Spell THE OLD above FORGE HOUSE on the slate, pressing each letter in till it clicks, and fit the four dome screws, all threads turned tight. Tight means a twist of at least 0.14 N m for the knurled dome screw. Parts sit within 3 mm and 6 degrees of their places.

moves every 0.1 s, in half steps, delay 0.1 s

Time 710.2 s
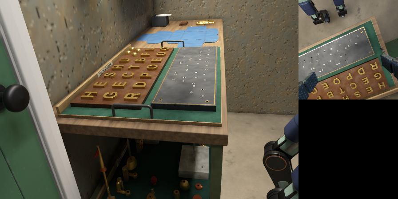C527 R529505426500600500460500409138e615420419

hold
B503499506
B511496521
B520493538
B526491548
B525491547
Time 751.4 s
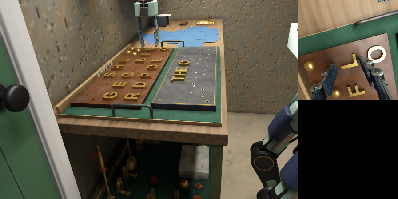C527 R494572541499600500597501475056e563488488

hold
R500512500
R501524498
R501526498
R500516500
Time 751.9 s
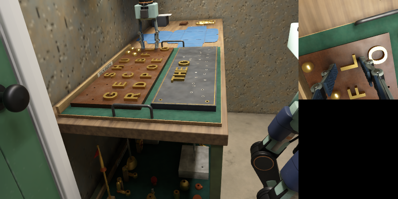C527 R494575541499600500597501475056e563489488

R500508500
hold
R500500500500500500496
hold
hold
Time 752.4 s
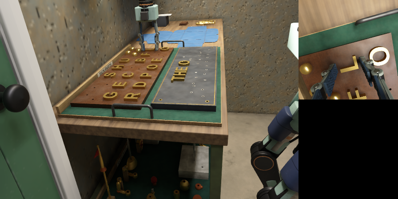C527 R494577541499600500597501474054e563490488

hold
R500500500500500500477
hold
hold
hold
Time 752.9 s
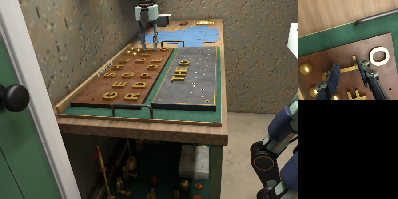C527 R494577541499600500597501474041e563490488

hold
hold
hold
R500492500
R501482498
R505466491
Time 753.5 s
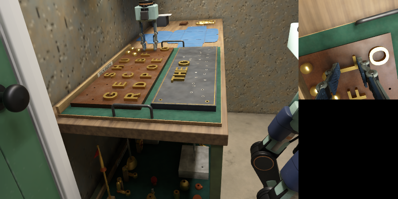C527 R494576541499600500597501474041e563489488

R514458479
R528468457
R542484436e554408496
R551494423
R555498418
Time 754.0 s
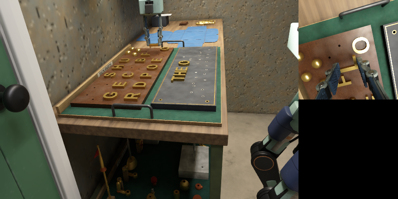C527 R501568530499600501597502474041e571472487

R556500416
R556500416
R556500416
R553500417
R552500419
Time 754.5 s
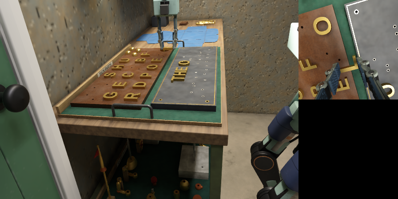C527 R514568510498600501597502474041e583451480

R554502421
R548502432
R537502445
R525506460
R515508476
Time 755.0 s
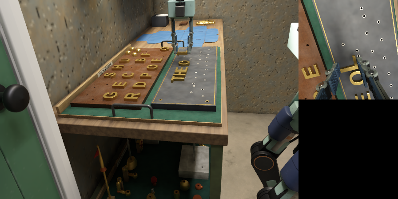C527 R528569490499600501597501474041e589440470

R508506490
R501504498
R500502500
hold
hold
R500508500
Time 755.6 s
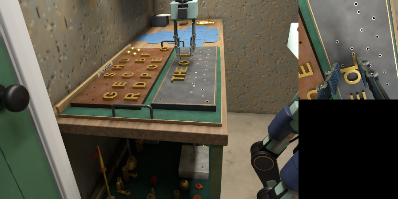C527 R529570487499600500597501474041e590439469

R498518499
R498522499499500497500
R500518500
R500514500500500500500
R500512500
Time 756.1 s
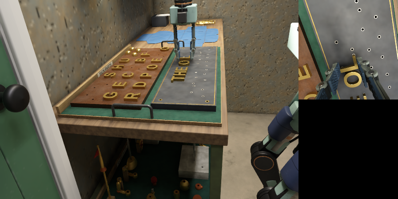C527 R529574487500600500597500474041e587441471

hold
R500504500
hold
hold
R500504500500500500511
hold
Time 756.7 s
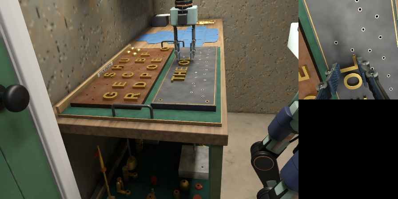C527 R529576487500600500597500474041e587442471

hold
hold
hold
hold
R500490500
R500474500
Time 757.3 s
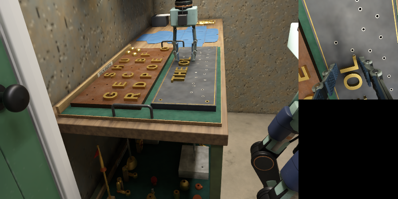C527 R529576487500600500597500474052e587442471

R500472500500500500478
R500484500
hold
hold
hold
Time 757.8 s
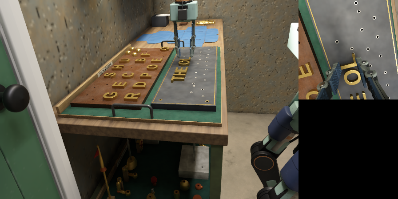C527 R529572487500600500597500474032e589440469

hold
R500508500
R500520500
R500528500
R500526500
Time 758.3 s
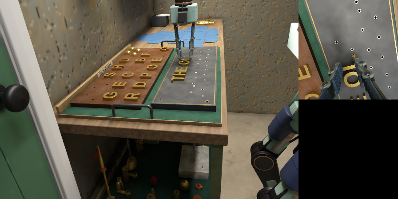C527 R529574487500600500597500474030e588441470

R500528500
R500522500
R500518500
hold
hold
R497502497
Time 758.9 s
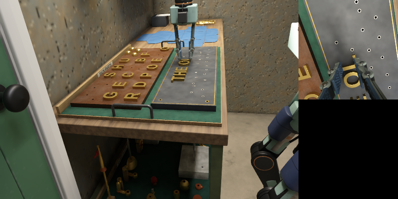C527 R529574488500600500597500474030e587441471

R493488491500502500505
R479476475
R466474458500500500511
R450486444
R440496432500500500505
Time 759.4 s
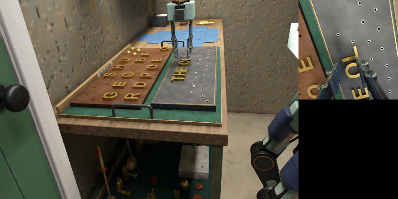C527 R525570483500600500596500474041e586439467

R438500425
R439502427500500500505
R441502428
R439502427499500502504e457518483
R437502426
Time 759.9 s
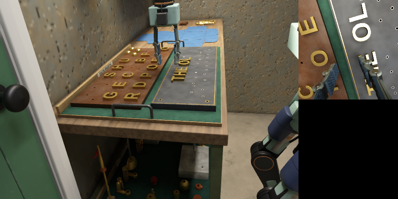C527 R508570463501600500596500474051e574442460

R440500430
R437500426
R440502430
R446502438
R459502449
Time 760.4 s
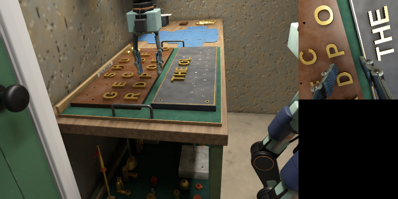C527 R493570445500600500596500474055e561448453

R470506464
R482510479
R491506490
R497504497
hold
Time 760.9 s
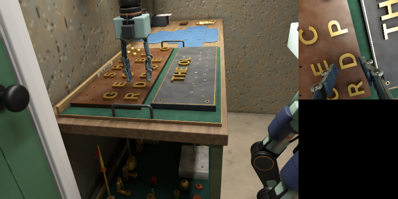C527 R484571435500600500596500474055e555452449

hold
hold
R501514503
R501528504
R499526502
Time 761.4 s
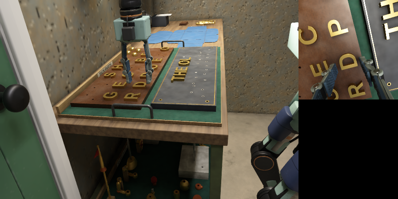C527 R484574435500600500596500474055e555453449

R500516500
R500508500
R500504500
hold
R500500500500500500496
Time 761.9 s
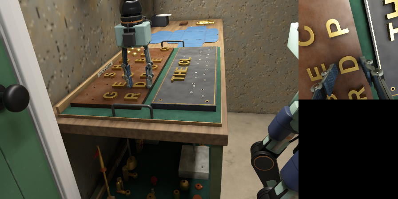C527 R484577435499600500596501474055e553455450

hold
R500500500500500500473
hold
hold
hold
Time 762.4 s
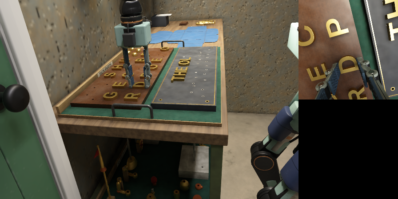C527 R484577435499600500596501474042e553455450

hold
hold
R500498500
R500490500
R502480501
R507468509
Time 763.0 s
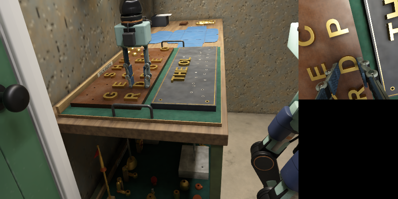C527 R484577435500600500596500474041e554455450

R516458521
R534466546
R550484567
R559498578
R559500578
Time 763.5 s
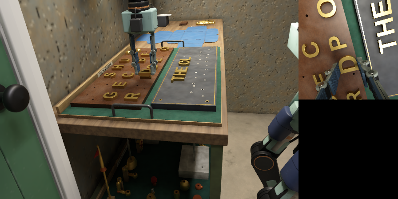C527 R491569444499600500596501474041e562447453

R560500581
R561498579
R562498582
R561500579
R561500579
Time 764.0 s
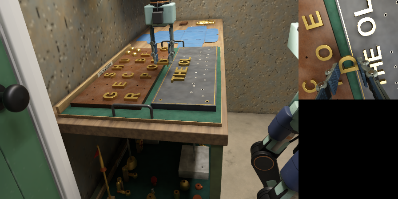C527 R508569466499600500596501474041e575442462

R559500578
R561498579e546496531
R560498577
R552500568
R543502558
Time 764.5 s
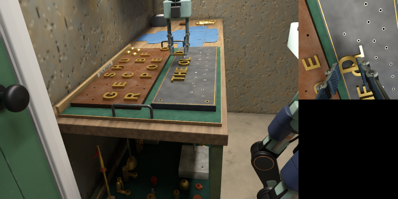C527 R524568488499600500596501474041e588440470

R529506538
R518510526
R509508512
hold
R498500499
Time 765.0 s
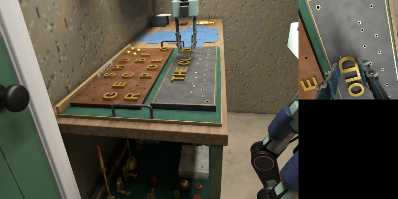C527 R532570498500600500596500474041e592441474

hold
R500500500
hold
R500500500
R500508500500498500500
R500516500
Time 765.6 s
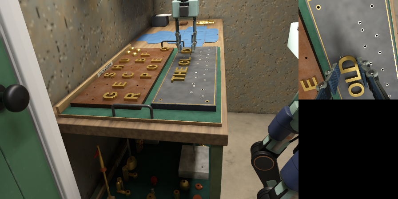C527 R532570498500600500596500474041e592441474

R498520499
R500518500
R500516500
R500512500
R500506500
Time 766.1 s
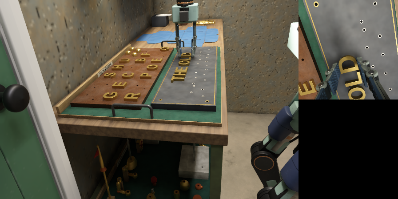C527 R532575498500600500597500475041e590443475

hold
hold
R500502500500500500511
hold
hold
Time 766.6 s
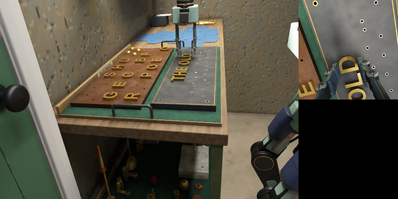C527 R532576498500600500597500475046e590444476

hold
R500490500
R502474501
R501470503500502500478
hold
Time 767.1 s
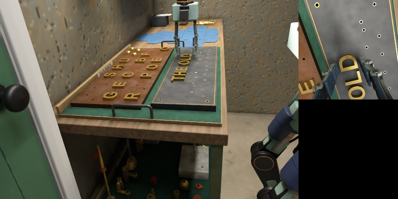C527 R532573498500600500597501474052e591443475

hold
hold
hold
hold
R500506500
R500518500
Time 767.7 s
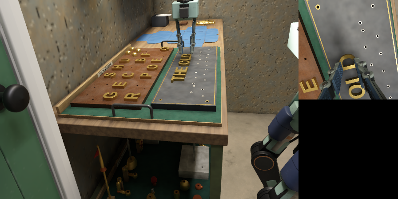C527 R532572498500600500596500474030e592442474

R500528500
R500526500
R500524500
R500520500
R500516500
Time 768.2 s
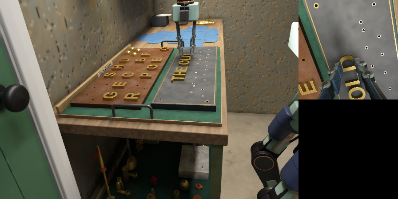C527 R532574498500600501596501474031e590443475

hold
hold
R497502501500500500503
R490488505500500500508
R471476517
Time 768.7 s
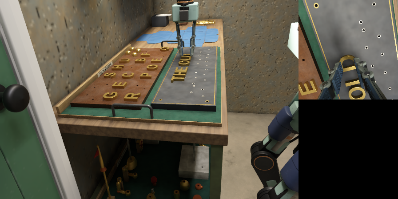C527 R531574498500600500597500474032e590443475

R450474527500498500509
R432488535
R419500543500500500507
R415504546
R414502546500500500505
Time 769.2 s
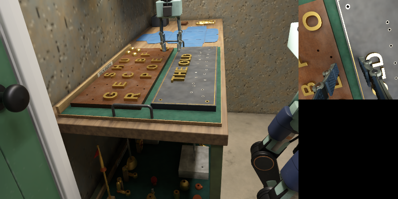C527 R515570507500600500597500474051e584450479

R414502544
R416504544501500503500
R426504539
R442504532
R458506523
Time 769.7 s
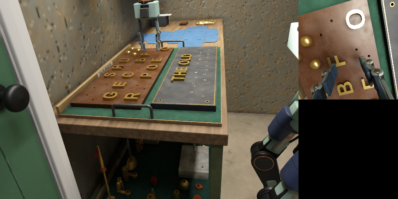C527 R493571518500600499597499474056e568468483

R473508516
R487506508
R495502502
hold
hold
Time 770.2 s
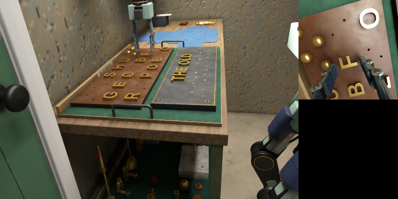C527 R488572521500600500597500474056e563476483

R500514500
R500524500
R501524498500498500500
R501516498
R500508500
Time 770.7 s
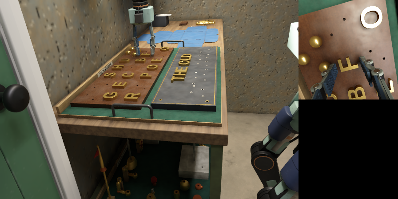C527 R488576521500600500597500475056e563477483

hold
hold
R500500500500500500496
hold
hold
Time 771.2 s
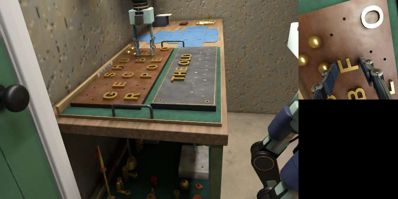C527 R488577521500600500597500475052e562478483

hold
R500500500500500500477
hold
hold
hold
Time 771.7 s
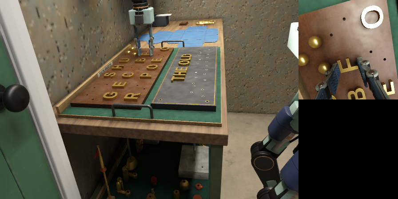C527 R488577521500600500597500475041e562478483

hold
hold
R500498500
R500490500
R501480498
R505466487
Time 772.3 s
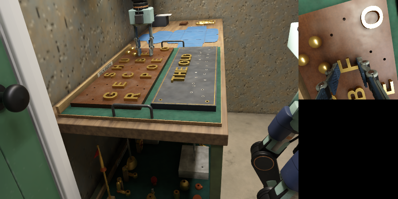C527 R488576521500600500597500475041e563477483

R510458472
R520468444
R530486417e531434479
R534496406e530436475
R536498400e524440468
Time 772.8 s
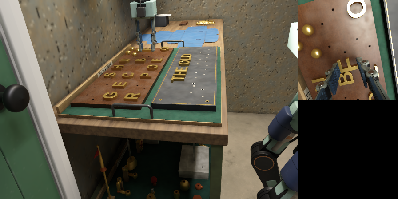C527 R492569509499600500597501475041e568464480

R534500400e519446464
R533500401e515452463
R535498402e513454462
R536500400e512458460
R536500400e511462457
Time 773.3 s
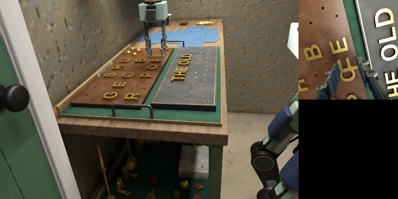C527 R501569485499600501597501475041e573449469

R536500400e509466457
R535498402e507468456
R536500400e507472456
R536500398e505474455
R535500402501502498500e504476455
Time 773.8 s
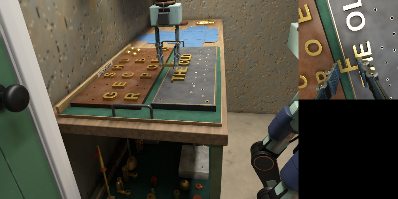C527 R510569458499600500597501475041e576439457

R534500400
R533500401498500499500
R536498400
R536500405
R530500415
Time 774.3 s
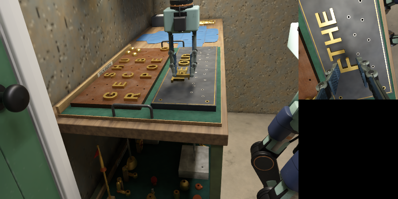C527 R521569428499600500597501474041e577433444

R523502430
R517506453
R510510472
R505508487
hold
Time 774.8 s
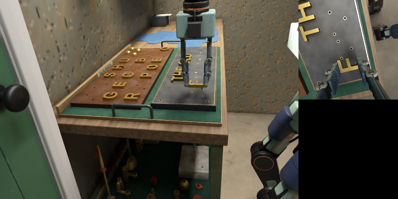C527 R527570411499600500597501474041e576432436

hold
R500500500
hold
hold
R500508500
R500518500
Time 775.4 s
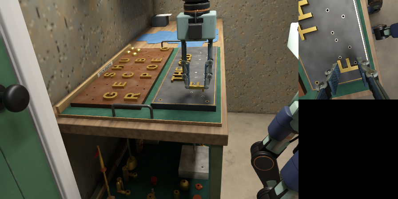C527 R527570410499600500597500474041e576432436

R500520500
R501518498
R501516498
R500512500
R500506500
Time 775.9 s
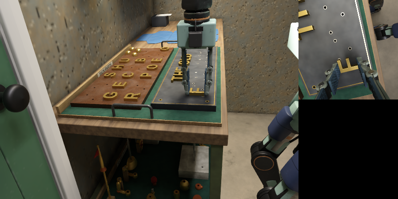C527 R527576410499600500597501474041e572434435

hold
hold
R500502500500500500511
hold
hold
hold
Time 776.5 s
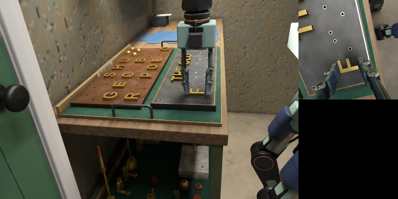C527 R527576410499600500597501474045e571434435

R500492500
R500474500
R500470500500502500478
hold
R500498500
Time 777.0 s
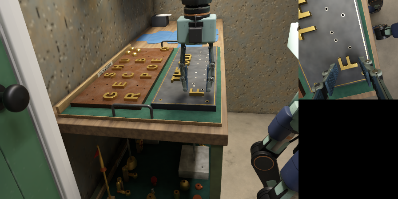C527 R527573410499600500597501474052e574432435

hold
hold
hold
R500508500
R500520500
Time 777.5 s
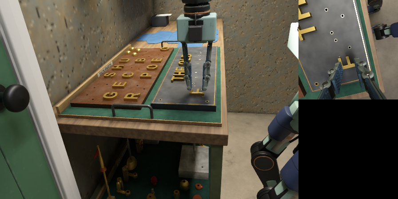C527 R527572410499600500596501474030e575432435

R500526500
R500526500
R500526500
R500520500
R500518500
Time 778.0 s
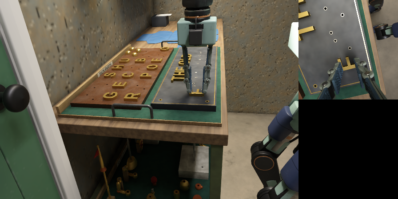C527 R527574410499600500596501474030e572434435

hold
hold
R499502502
R495488509500500500505
R485476531
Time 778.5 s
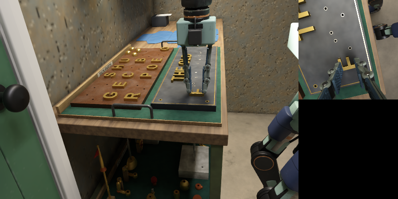C527 R526574411500600500596500474030e573434436

R477474553502500501510
R465486575
R457498584500500500505
R455500590
R456500593500500500505
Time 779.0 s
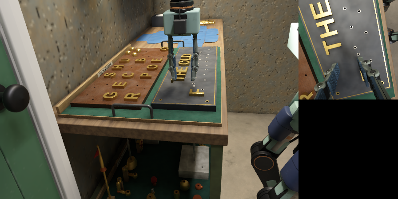C527 R518570428499600500596500474045e575434443

R457502591
R457502591502500501505
R457502591
R458500589
R455500590
